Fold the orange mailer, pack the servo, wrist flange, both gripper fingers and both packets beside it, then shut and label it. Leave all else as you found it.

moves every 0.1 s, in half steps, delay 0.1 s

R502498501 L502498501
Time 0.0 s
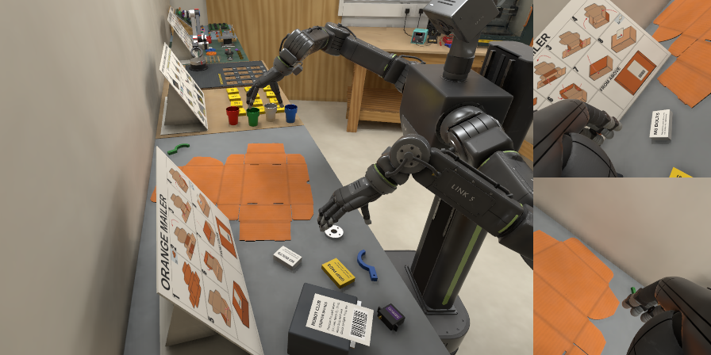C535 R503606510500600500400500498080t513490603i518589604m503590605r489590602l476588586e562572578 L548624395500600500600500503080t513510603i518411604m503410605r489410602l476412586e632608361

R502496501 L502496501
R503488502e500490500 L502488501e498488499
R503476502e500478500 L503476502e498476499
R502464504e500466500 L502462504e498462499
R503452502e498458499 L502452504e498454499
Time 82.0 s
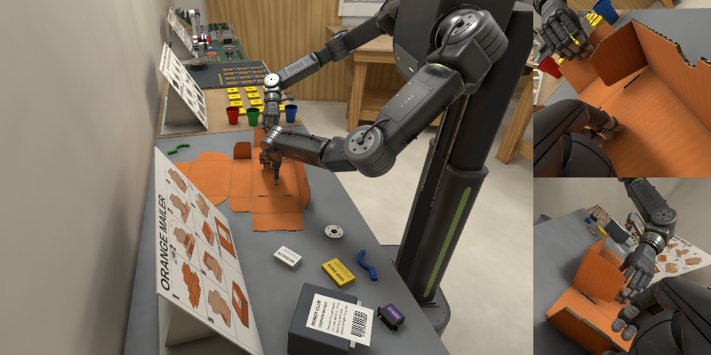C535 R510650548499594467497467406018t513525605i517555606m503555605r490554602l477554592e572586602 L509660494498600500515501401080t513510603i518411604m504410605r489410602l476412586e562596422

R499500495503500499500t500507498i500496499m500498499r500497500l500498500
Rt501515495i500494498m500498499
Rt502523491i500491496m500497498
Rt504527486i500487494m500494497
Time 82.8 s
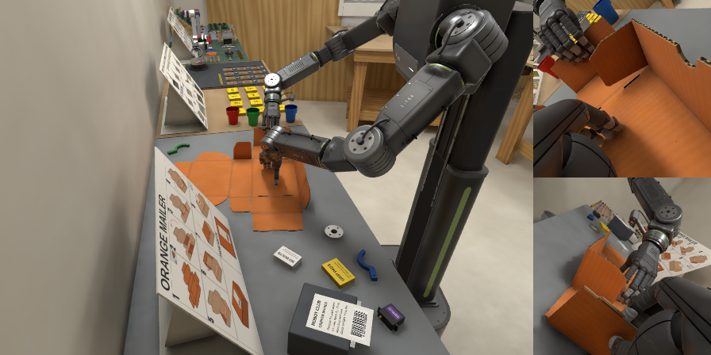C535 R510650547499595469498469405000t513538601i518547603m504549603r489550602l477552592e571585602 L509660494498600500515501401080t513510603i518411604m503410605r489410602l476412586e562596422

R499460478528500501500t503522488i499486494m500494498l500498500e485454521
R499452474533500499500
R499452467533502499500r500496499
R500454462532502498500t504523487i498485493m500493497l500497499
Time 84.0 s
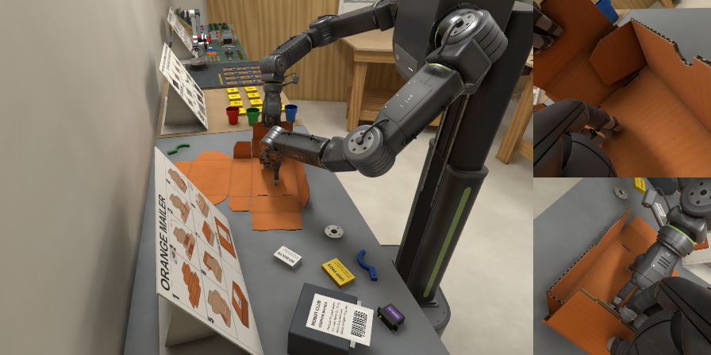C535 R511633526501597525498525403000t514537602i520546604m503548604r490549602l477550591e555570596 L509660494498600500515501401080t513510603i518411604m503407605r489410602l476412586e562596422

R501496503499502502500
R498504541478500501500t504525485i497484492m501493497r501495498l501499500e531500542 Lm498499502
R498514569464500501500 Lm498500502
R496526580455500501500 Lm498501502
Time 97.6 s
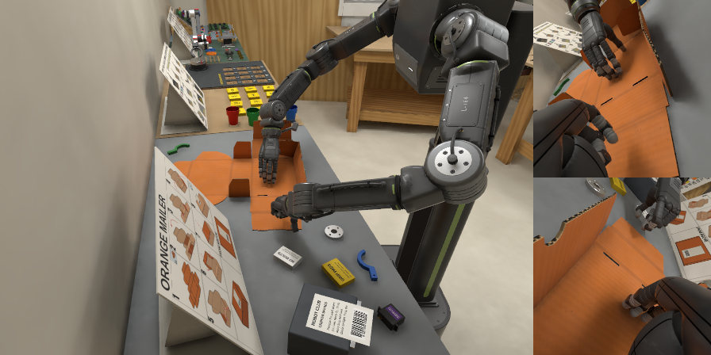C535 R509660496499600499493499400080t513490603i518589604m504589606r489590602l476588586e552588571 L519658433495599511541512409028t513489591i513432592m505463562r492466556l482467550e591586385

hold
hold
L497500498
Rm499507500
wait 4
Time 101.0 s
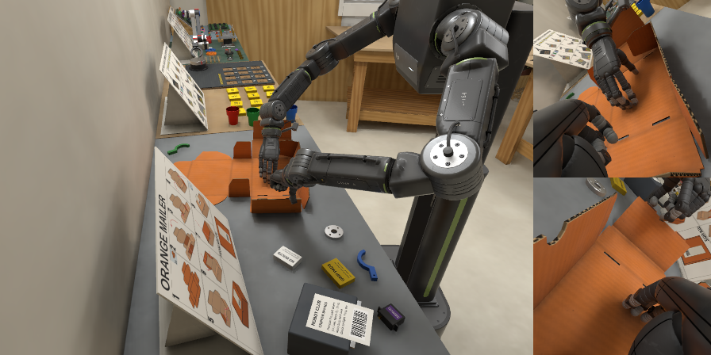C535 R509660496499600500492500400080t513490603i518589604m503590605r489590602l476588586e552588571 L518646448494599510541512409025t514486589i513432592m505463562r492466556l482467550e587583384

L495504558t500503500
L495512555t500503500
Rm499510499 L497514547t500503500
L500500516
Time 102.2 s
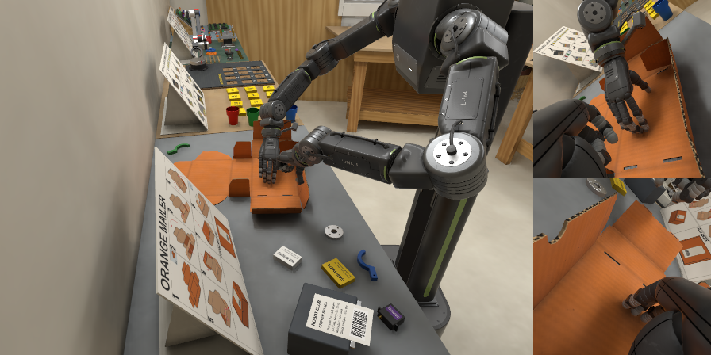C535 R509660496499600499493499400080t513490603i518589604m503590605r489590602l476588586e552588571 L523637457492599510553513416028t513489590i513432592m505463562r492466556l482467550e590581382

Rm499508500 L557500495505458503500
L555500494505458503500t501500500e566508491
L555500494504458505500e568512497
L554502493504458505500e571518503
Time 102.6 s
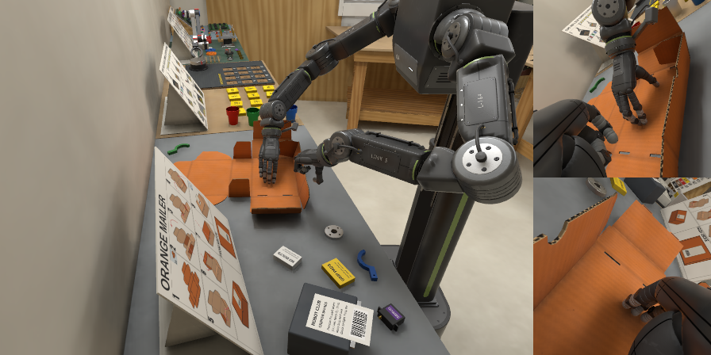C535 R509660496499600500493499400080t513490603i518589604m503590605r489590602l476588586e552588571 L534637456487599510573517433028t513489590i513432592m505463562r492466556l482467550e602582380

L554506493502458504500
L547526491502462504500
L539544493503468502500
Rm500508500 L525542494502480501500
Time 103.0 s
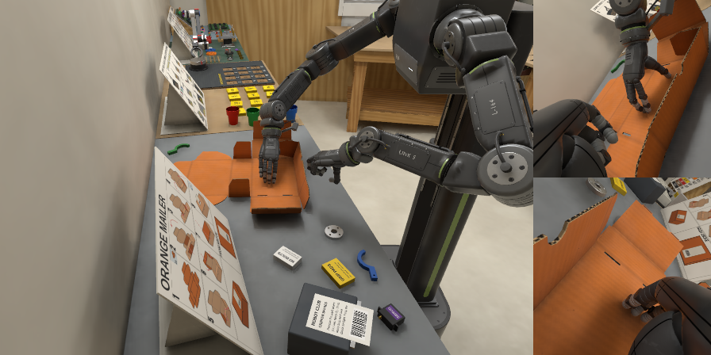C535 R509660496499600500493499400080t513490603i518589604m503590605r489590602l476588586e552588571 L543638455482598509586520454029t513489590i513432592m505463562r492466556l482467550e615585381

hold
hold
hold
Rm500507500
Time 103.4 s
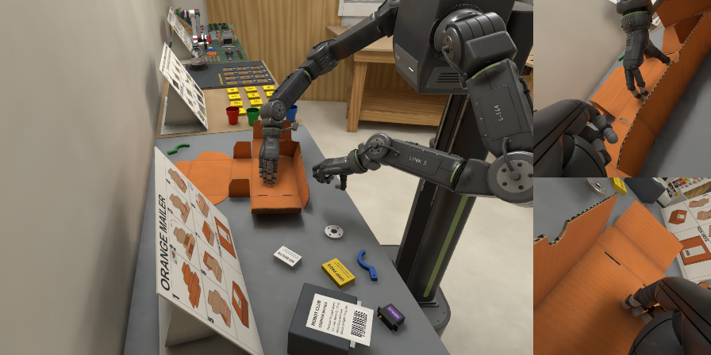C535 R509660496499600500493500400080t513490603i518589604m503590605r489590602l476588586e552588571 L547643455480598508590521462028t513489590i513432592m505463562r492466556l482467550e621589384

hold
hold
hold
hold
hold
hold
Rm500507501
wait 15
Li500500501
Lt500502505i499496506
Lt501509511i499489512
Lt501516512i500483510
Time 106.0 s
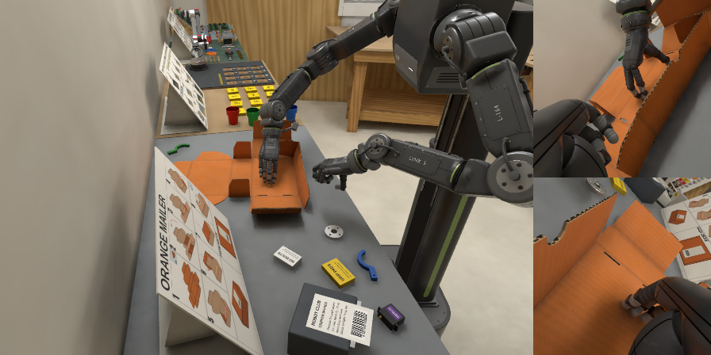C535 R509660496499600500493499400080t513490603i518589604m503590605r489590602l476588586e552588571 L547643455480598508590521462032t513491594i512429596m505463562r492466556l482467550e621589384

Lt500518507i501486505
Rm500507500 Lt500511502i501494501
Lt499505500i501497500
Lt498502500
Lt499501500
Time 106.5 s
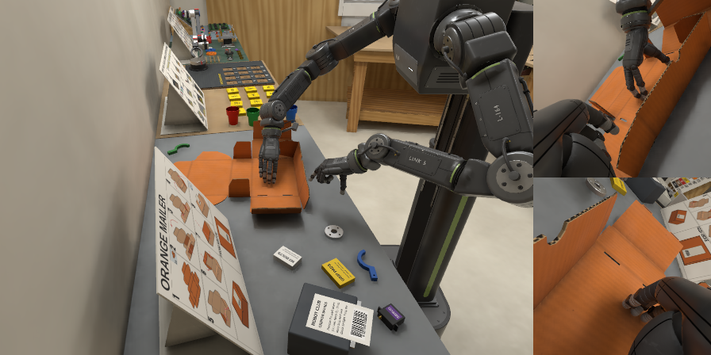C535 R509660496499600500493500400080t513490603i518589604m503590605r489590602l476588586e552588571 L547643455480598508590521462060t513510603i513411604m505463562r492466556l482467550e621589384

hold
L497522498t500495501i499505501
L495558497t500489501i500511501
L484570492t500489501i500512501
L463548484500498500500i500506500
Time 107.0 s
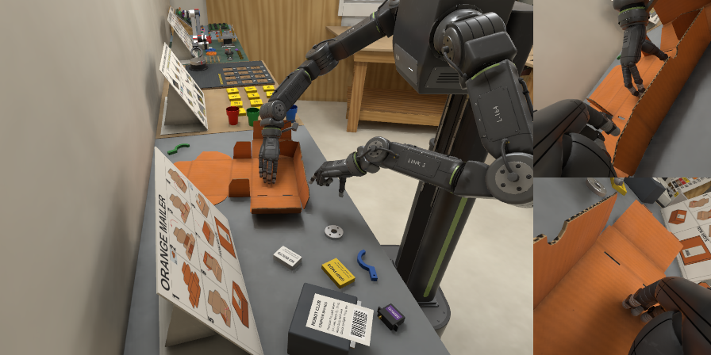C535 R509660496499600500493500400080t513490603i518589604m503590605r489590602l476588586e552588571 L546647455480598508590521462052t513505604i513417605m505463562r492466556l482467550e622591385

L444514485500494500500t500496500i500505500
Rm500506501 L432494496500488500500t500499500i500502500
L434486516500482500500t500492500i500509500m500500499r500500499l500500499
L440484536500480500500t501483499i501517499m500500497r500500497l501500498
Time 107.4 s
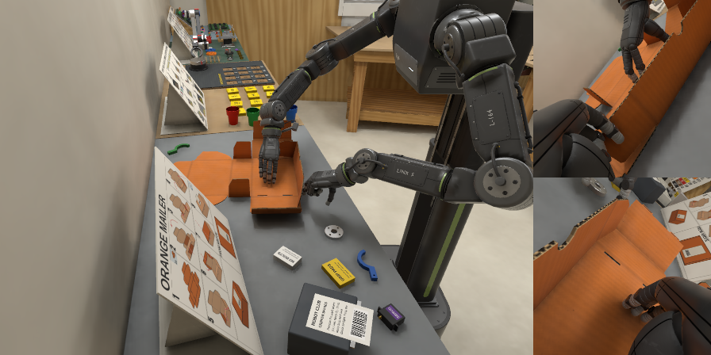C535 R509660496499600500492500400080t513490603i518589604m503590605r489590602l476588586e552588571 L538652453480598507591521465040t513497605i513427605m505463562r492466556l482467550e618595388

L452488553500480500500t501480498i501517498
L466492564500484500500t499505500i499489500m500500501r500500501l500500501
L482496568500488500500t499511501i499480501e482548568
Rm500507501 L500500570t499512500i499477500e491540560
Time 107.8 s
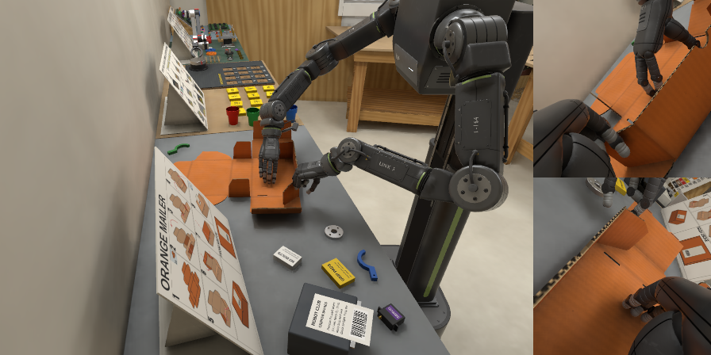C535 R509660496499600500493500400080t513490603i518589604m503589605r489590602l476588586e552588571 L529650461480598505595521476017t513482604i513442604m505463560r492467554l482467549e613605399

L508504561t500500499i500492499e497530547
L509506543t500499500i500497500
L507504527t500497500i501505500
L503504518t500497500i501503501
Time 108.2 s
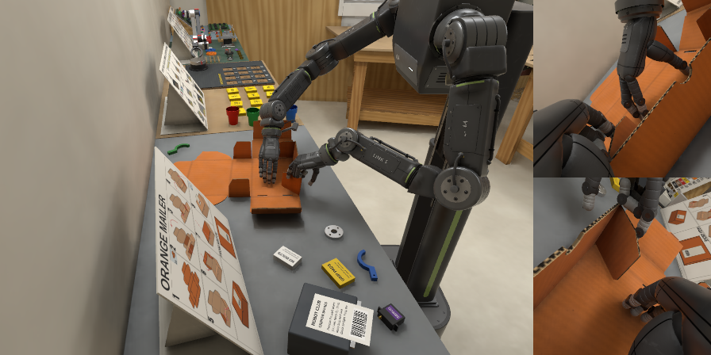C535 R509660496499600499493499400080t513490603i518589604m503590605r489590602l476588586e552588571 L530650473479598504595521479036t513491604i512423605m505463562r492466555l482467550e611612410

L502504515t501488499i502512500m500500499r500500499l501500499
L502504515t502477496i502523498m500500497r500500498l501500498
L502504515t502477495i502524497r500500497
Rm500507500 L502502513t502476492i503525494m500500497l500500498
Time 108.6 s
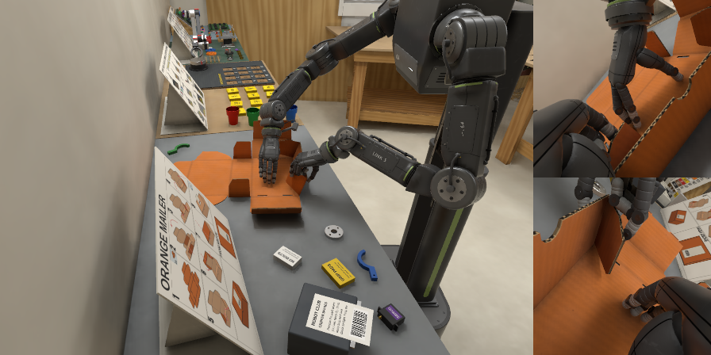C535 R509660496499600499493499400080t513490603i518589604m503590605r489590602l476588586e552588571 L531650476479598504595521478017t513479603i513435605m505463561r492466554l482467549e611613412

L499502509t501489496i501509498m500500497r500500498l500500498
L499500506t500492499i500505499r500500498
L497500505t500496500i499501500m500500497r500500498l501499498
L497500505r500500498
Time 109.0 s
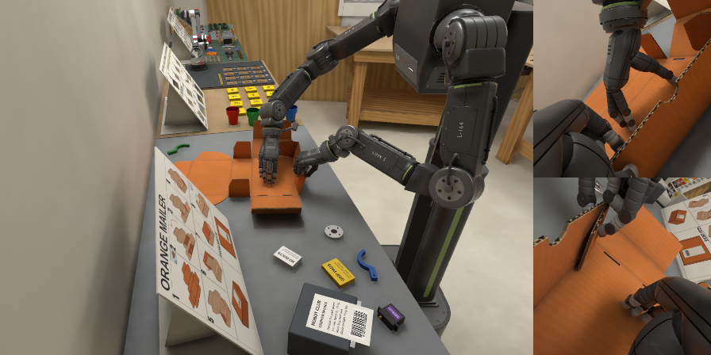C535 R509660496499600500493499400080t513490603i518589604m503590605r489590602l476588586e552588571 L531651478479598504595521479000t513468601i514449603m505463557r492467552l482467547e612614413

L495502504t503491498i501506498m500500498r500500498l500500498
L496502502t503490497i501507498m500500498r500500498l500500498
L496502502t504483493i503515494m500499498r500499498
L495502504t504477488i504522490l500499499
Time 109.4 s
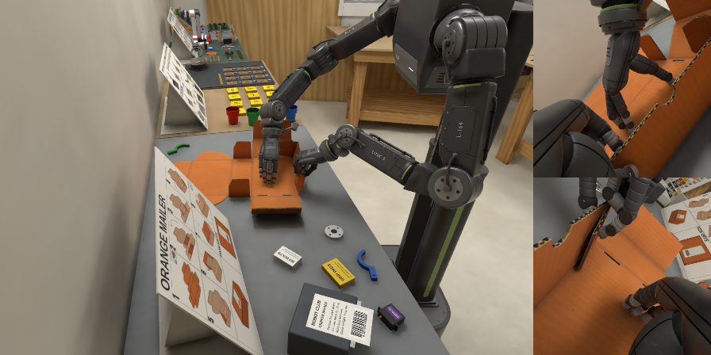C535 R509660496499600500492500400080t513490603i518589604m503590605r489590602l476588586e552588571 L531651478479598504595521478000t513467602i513449604m506463554r492467549l482467544e611614414

Li503521490
Lt504476488i503521490r500499499
L495500504t502488495i501511496
L494498506t499500500i499500500r500501500
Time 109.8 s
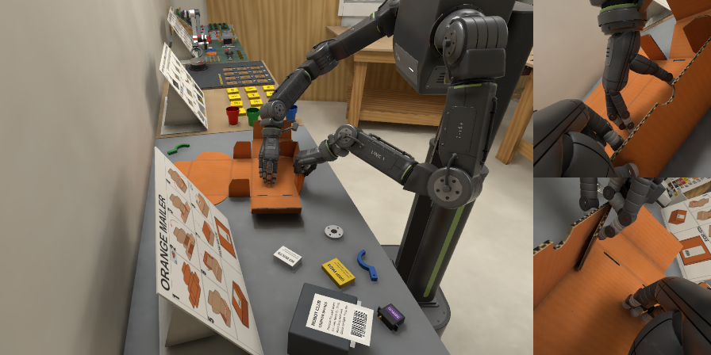C535 R509660496499600500492500400080t513490603i518589604m503589605r489590602l476588586e552588571 L530651478479598504595521479000t513467602i515450604m506462553r492466548l482466543e611614414

L491496504t500501500r500501501
L490496501t501501500i501499500
L491482499t501497499i500501499
L495458497t501498499i500500499
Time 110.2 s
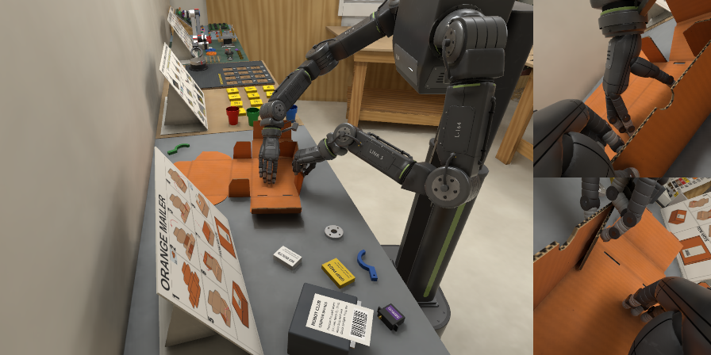C535 R509660496499600500492500400080t513490603i518589604m503590605r489590602l476588586e552588571 L530650479480598504595521478002t512470603i514448604m506462553r492466548l482466543e610614415

L497436498t501503499i500495500m500500501l500501501
L498426496t500515501i500485502m500501504r500500503l500501503
L487438494498508499500t500512501i500491502m500501505
L469466490497522498500t499511501i499492501m500501506r500501503l500501503
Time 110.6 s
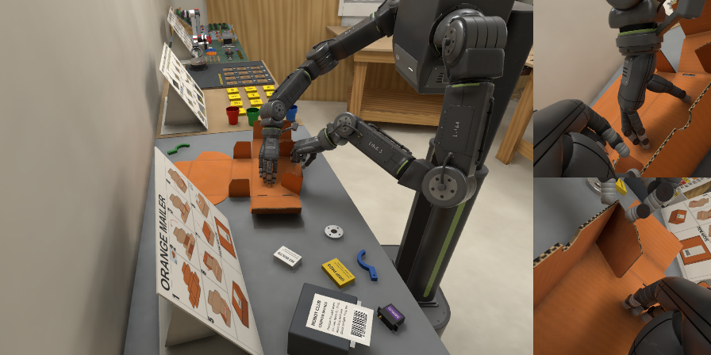C535 R509660496499600500492500400080t513490603i518589604m504591605r489590602l476588586e552588571 L529640479479598504595521478010t513475603i514442604m506463554r492466549l482466545e608614414

Rm500506501 L451488484495534497500m500500505r500500502l500501503
L443498482495540497500i499498500l500500503
L443498479495542497500i500501500m500500502r500500502
Rm500506501 L443500479493542496500i500501500
